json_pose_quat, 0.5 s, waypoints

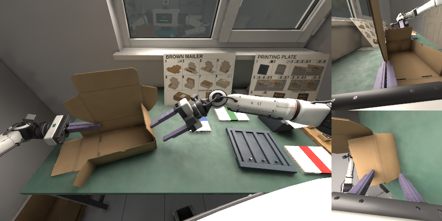R 425 -74 811, 7 84 -54, -35 -49 -80, 78. L 555 195 791, 2 -98 -18, -100 -2 2, 3. Base. Head -16 44. Camera 149 -22 1206, 69 -20 -69, -27 -96 0
{"right": {"position": [0.425, -0.074, 0.811], "rotation": [0.475, -0.861, 0.171, 0.055], "gripper": 0.078}, "left": {"position": [0.555, 0.195, 0.791], "rotation": [0.452, 0.554, -0.534, 0.452], "gripper": 0.003}, "base": [0.000, 0.000, 0.000], "head": [-0.277, 0.768]}

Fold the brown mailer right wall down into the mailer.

{"right": {"position": [0.433, -0.033, 0.800], "rotation": [0.312, -0.939, 0.138, 0.054], "gripper": 0.062}, "left": {"position": [0.555, 0.194, 0.788], "rotation": [0.445, 0.558, -0.540, 0.447], "gripper": 0.000}, "head": [-0.274, 0.768]}
